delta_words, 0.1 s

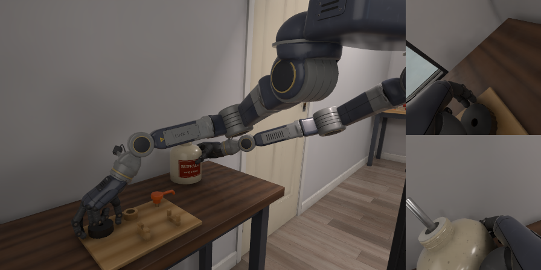R -47 325 974, -83 40 -37, -41 0 91, 96, tips 15 -20 119, 22 114 120, 4 111 123, -12 109 120, -28 103 103. L -263 385 584, 0 100 0, 79 0 61, 75, tips 15 -2 124, 24 -92 126, 6 -91 125, -10 -40 66, -22 -39 59. Base. Camera 415, 0 23 97, 100 -1 0

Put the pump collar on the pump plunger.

R left 1 near 2 tipaway 0t499504501i500493503m500499500r500500500l500500500 L right 0 tipaway 0 close 6t500494500i500503500m500504500r500500500l500500500 B500500500
